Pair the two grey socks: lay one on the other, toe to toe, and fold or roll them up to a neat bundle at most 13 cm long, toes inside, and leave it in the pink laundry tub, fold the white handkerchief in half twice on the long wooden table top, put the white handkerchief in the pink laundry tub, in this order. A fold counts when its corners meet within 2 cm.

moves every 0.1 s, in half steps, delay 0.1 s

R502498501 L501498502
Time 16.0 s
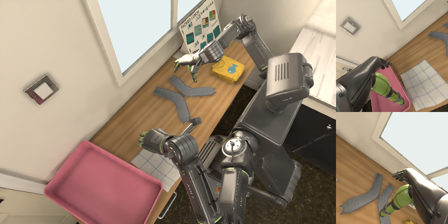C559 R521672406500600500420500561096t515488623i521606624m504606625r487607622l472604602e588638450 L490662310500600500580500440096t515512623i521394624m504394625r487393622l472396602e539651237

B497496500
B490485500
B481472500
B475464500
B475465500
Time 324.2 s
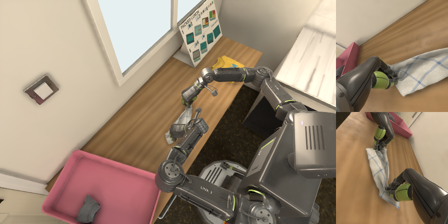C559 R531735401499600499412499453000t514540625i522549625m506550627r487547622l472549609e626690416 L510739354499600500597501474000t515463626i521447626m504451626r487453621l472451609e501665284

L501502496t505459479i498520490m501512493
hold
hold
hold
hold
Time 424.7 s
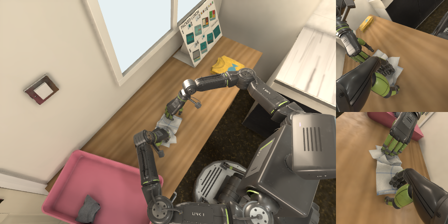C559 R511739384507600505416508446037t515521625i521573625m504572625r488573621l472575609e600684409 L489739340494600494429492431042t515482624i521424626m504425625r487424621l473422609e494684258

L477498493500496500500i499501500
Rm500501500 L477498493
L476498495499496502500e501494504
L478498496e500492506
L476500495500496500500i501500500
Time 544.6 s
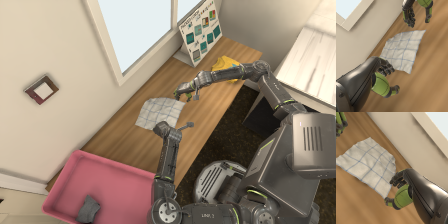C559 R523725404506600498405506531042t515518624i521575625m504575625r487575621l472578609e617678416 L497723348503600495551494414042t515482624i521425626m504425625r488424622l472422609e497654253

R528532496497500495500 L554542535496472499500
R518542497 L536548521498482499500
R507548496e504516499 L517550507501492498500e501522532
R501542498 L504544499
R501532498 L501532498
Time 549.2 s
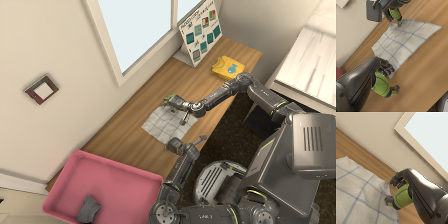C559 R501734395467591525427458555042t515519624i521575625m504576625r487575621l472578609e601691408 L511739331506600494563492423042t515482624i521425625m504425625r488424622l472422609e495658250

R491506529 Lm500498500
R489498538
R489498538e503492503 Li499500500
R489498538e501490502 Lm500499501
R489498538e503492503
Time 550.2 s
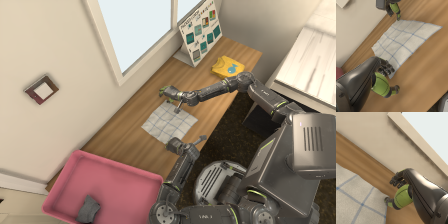C559 R494736415467591525427458555042t515519624i521575625m504576625r487575621l472578609e602691408 L511739331506600494563492423042t515482624i521425626m504425625r488424622l472422609e495658250

R487498536
R489498538
R489496536
R493480523e492482500 Li500499499
R498460506
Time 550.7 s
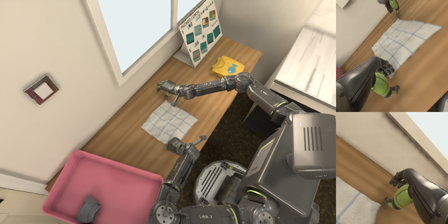C559 R490736425467591525427458555042t515519624i521575625m504576625r487575621l472578609e600690408 L511739331506600494563492423041t515482624i521425626m504425626r488424622l472422609e495658250

R506440493498500499500
R513432483497500497500
R529448467493500489500
R544476448487500481500
R551494440483500478500e514474508 Li500501500
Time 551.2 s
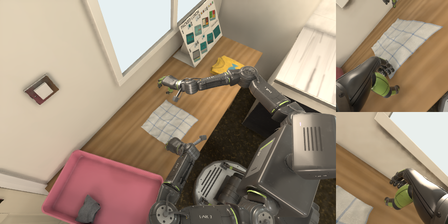C559 R495722420472594521425465556042t515519624i521575625m504576625r487575621l472578609e602682410 L511739331506600494563492423042t515482624i521424625m504425625r488424622l472422609e496658250

R554504439483500478500e512476508
R554506439483500478500
R553508441484500477500
R545504447485500479500
R539506453488500484500
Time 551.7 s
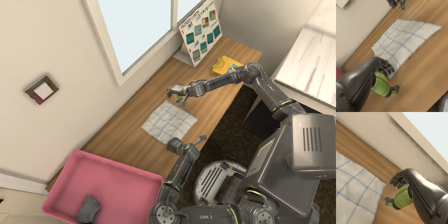C559 R510724403491599507421489560042t515519624i521575625m504576625r487575621l472578609e606677412 L511739331506600494563492423042t515482624i521425625m504425625r488424622l472422609e496658250

R532504463489500486500
R525502472493500489500
R513500483495500494500
hold
hold
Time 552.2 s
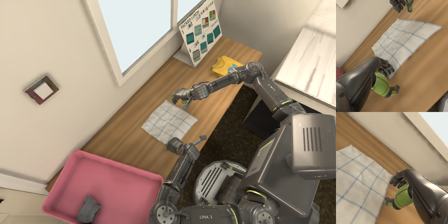C559 R516725396500600500420500561042t515519624i521575625m504576625r487575621l472578609e606676412 L511739331506600494563492423042t515482624i521425625m504425625r488424622l472422609e496658250

hold
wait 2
R500498500
R498500499
hold
R501498498
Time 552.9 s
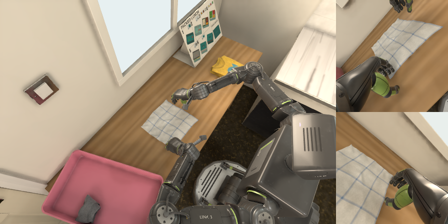C559 R516725396500600500420500560042t515519624i521575625m504576625r487575621l472578609e606676412 L511739331506600494563492423042t515482624i521425625m504425625r488424622l472422609e496658250

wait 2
L501484498
L498466499
R501500498 L489454509501496502500e506472500
R503502497 L475454520501494502500m500501499e507472506
R503506497 L463470533503490503500e503486518
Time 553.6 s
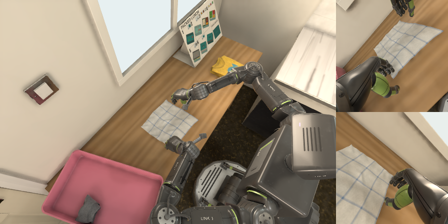C559 R515725396500600500420500560042t515519624i521575625m504576625r487575621l472578609e606676412 L510733332505600494564492424042t515482624i521425625m504424626r488424622l472422609e496655249

R503510497 L457490539503488503500e500500527
R501508496 L455498541503486503500e499506531
R504508495 L453500540505486504500e499508531
R504506495 L453498540505486506500e499508531
R504508495 L455500541505486506500e500510535
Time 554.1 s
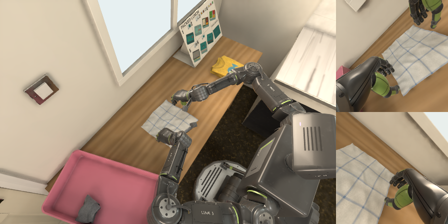C559 R516728395500600500420500560042t515519624i521575625m504576625r487575621l472578609e606677412 L498730342503600497572496431041t515482624i521425625m504425625r488424622l472422609e497654256

R502514494 L456506541505488504500e501512538
R501522496 L460516536505488504500
R501534498 L472530525503492503500
R502540499 L486538513501496502500
R503536497 L494534505
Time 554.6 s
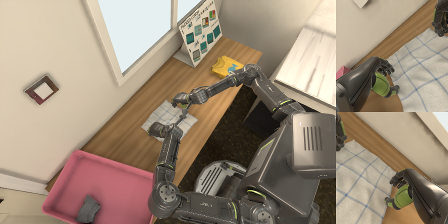C559 R516734394500600500420500560042t515519624i521575625m504576625r487575621l472578609e606680412 L486734352500600501579501439042t515482624i521425625m504425625r488424622l472422609e497658265

R502526499 L500526500
R501512498 L501514498
hold
hold
Rt501505500i500496500m500495500r500495500l500495500 Lt500496500i500504500m500504500r500505500l500504500
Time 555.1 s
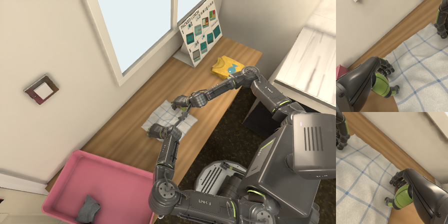C559 R516739394500600500420500560042t514519624i521575625m504575625r487575621l472578609e605684411 L485739353499600501580501440042t515482624i521425625m504425625r488424622l472422609e496662267

hold
R502504499i500496500m500495500r500495500l500495500 Li500504500m500504500r500505500l500504500
Rt500505500i500496500m500495500r500495500l500495500 Lt500495500i500504500m500504500r500505500l500504500
R502504501m500495500r500495500l500495500 Lm500504500r500505500l500505500
Rt500505500i501496500m500495500r500495500l500495500 Li500504500m500504500r500505500l500505500
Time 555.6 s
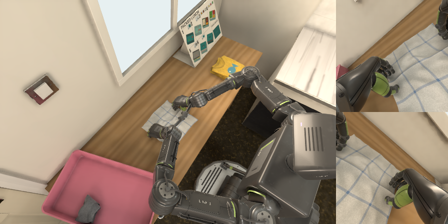C559 R516739394500600500420500560031t515522625i520569625m504568625r487568621l472570609e605684411 L485739353499600501580501440033t515479624i521431625m504431625r488432622l472428609e496662267

Rt500505500i501496500m500495500r500495500l500495500 Lt500495500i500503500m500504500r500505500l500505500
Rt500506500m500495500r500495500l500495500 Lt500495500i500504500m500504500r500505500l500505500
Rt500506500i500496500m500495500r500495500l500495500 Lt500495500i500504500m500504500r500505500l500506500
Rt501506499i500496500m500495500r500495500l500495500 Lt500494500i500504500m500504500r500505500l500506500
R502504501502500501500t501507499m500495500r500495500l500495500 Lt500494500i500504500m500504500r500505500l500506500
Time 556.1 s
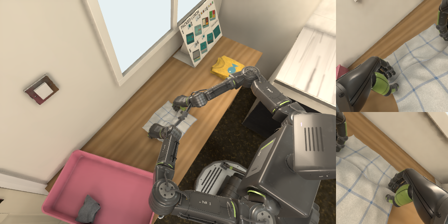C559 R516739394500600500420500560019t514528625i521564625m504561625r487560622l472562609e605684411 L485739353499600501580501440024t515476625i521437625m504437625r488439622l472437609e496662267

Ri500496500m500495500r500495500l500495500 Lt500494500i500504500m500504500r500505500l501506500
Rt500504500i500496500m500495500r500495500l500494500 Lt501493499i500504500m500504500r500505500l501506500
Rt500504500i500496500m500495500r500495500l501494500 Lt501493499i500504500m500504500r500505500l500506500
Rt500504500i500496500m500495500r500495500l501494500 Lt501494500i500504500m500505500r500505500l500506500
Rt500505500i500496500m500495500r500495500l500494500 Lt500496500i500504500m500505500r500505500l500506500
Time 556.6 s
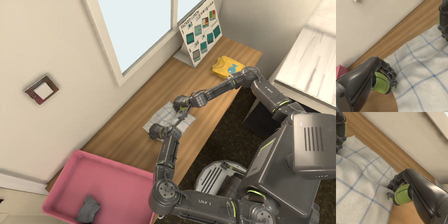C559 R516739394500600500420499560006t515534624i521558625m504553625r487552622l472554609e605684411 L485739353499600501580501440009t515468624i521443625m504443625r488447622l472446610e496662267

Rt500505500i500496500m500495500r500495500 Lt500496500i500504500m500505500r500505500
Rt500505500i500495500 Lt500494500i500505500m500505500
Rt500506500i500495500 Li500505500m500505500
Rt500502499i499494499 Lt500494500i500505499m500505500
Ri499493498 Lt500496499i500502499m500501499
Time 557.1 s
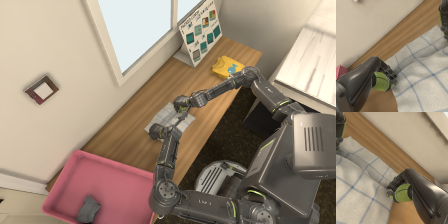C559 R516739394499600500420499560000t515537625i522553626m504549626r487547622l472549609e605684411 L485739353499600501580502440000t515463625i521449626m504450626r488453622l472451610e496662267

Rt501515495i499493497m500496498 Lt501485495i499507497m500504498
Rt502526491i499489495m500493496 Lt503474490i499513495m501507496
Rt504534486i498485493m501491495 Lt504468486i498517493m501509496
hold
Lm500509496
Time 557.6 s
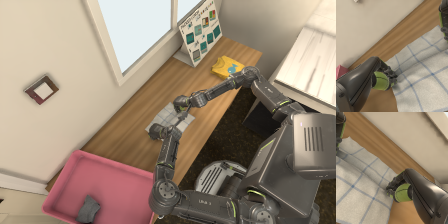C559 R516739394499600501420499560000t515540625i526549625m505549626r487547622l472549609e605684411 L485739353499600501580502440000t516460625i523451625m505451626r488453622l472451610e496662267

Ri493489495 Lm500509495
Lt503470486
Lm502509496
Ri496486493 Lm502509496
hold
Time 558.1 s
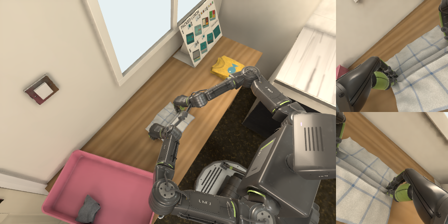C559 R516739394499600501420499560000t516540625i524550625m507549626r487547622l472549609e605684411 L485739353499600501580502440000t516459625i524451625m505451626r488453622l472451610e496662267

hold
Ri493489495
hold
hold
Ri494487494
hold
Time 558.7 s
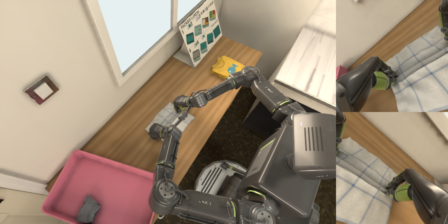C559 R516739394499600501420499560000t516541625i525550625m507549626r487547622l472549609e605684411 L485739353499600501580502440000t516459625i524451625m504452626r488453622l472451610e496662267

Ri497485493
hold
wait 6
R502500499 L501500496
R502492499 L501492496
R502480499 L501480496
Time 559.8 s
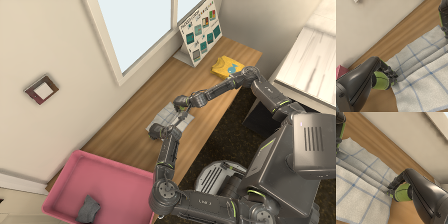C559 R516739394500600501420499560000t516540625i520552626m507549626r487547622l472549609e605684411 L485739353499600501580502440000t516459625i524451625m504452626r488453622l472451610e496662267

R502468499e501480502 L501470496t503470486e503482497
R502464499500500500500e499476502 L501464496i495517492m501509495e505476497
R502466501 L502466499499500498500
R502480501 L502480499
R502492501 L500492500
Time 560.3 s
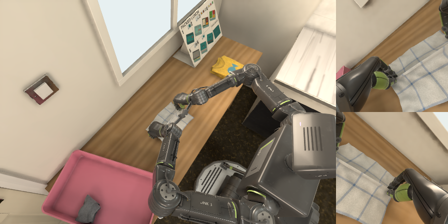C559 R516732394500600500420500560000t516540625i520552626m507549626r487547622l472549609e605679412 L485732353500600501580501440000t515458624i522449626m505452626r488453622l472451610e497657266

hold
hold
hold
hold
Li498520491
